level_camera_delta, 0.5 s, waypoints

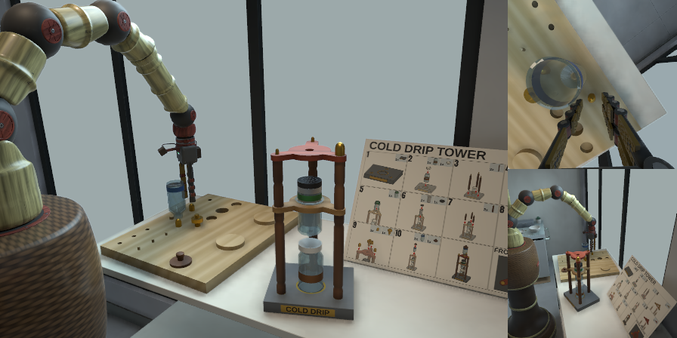R -243 512 1411, 0 100 0, -39 0 92, 40. Base. Camera 1403, -1 29 96, 100 4 0

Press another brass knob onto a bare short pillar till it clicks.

R502503498 B500500500
